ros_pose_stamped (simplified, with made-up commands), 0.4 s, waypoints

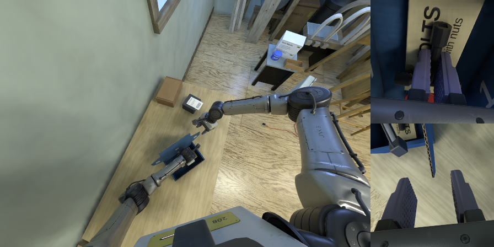R 423 -174 229, -17 40 -90, 94 33 -3, 43. L 295 -49 40, 0 0 -100, -94 -33 0, 9. Base. Camera 214 -14 945, 35 -9 -93, -25 -97 0
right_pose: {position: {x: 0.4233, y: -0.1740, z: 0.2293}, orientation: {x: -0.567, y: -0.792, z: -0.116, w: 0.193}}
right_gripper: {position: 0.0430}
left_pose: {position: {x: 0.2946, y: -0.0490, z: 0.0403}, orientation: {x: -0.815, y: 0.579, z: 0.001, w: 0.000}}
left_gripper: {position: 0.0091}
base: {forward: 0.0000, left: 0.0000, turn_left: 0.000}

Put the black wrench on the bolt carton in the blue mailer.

right_pose: {position: {x: 0.4232, y: -0.1739, z: 0.2293}, orientation: {x: -0.568, y: -0.791, z: -0.115, w: 0.195}}
left_pose: {position: {x: 0.2949, y: -0.0493, z: 0.0412}, orientation: {x: -0.815, y: 0.579, z: -0.003, w: 0.002}}
left_gripper: {position: 0.0241}
base: {forward: -0.0001, left: 0.0001, turn_left: 0.000}
